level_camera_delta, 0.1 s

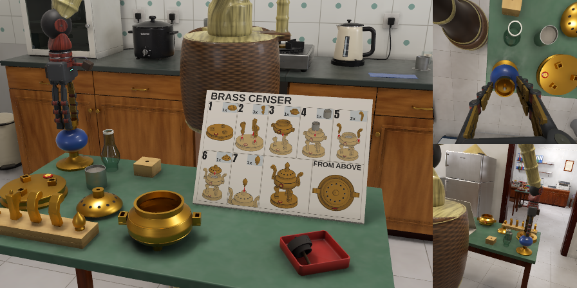R -444 403 1285, 1 100 1, -13 1 -99, 58. Camera 551, 0 35 94, 100 0 0

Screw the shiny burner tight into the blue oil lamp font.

R500501501500488500500
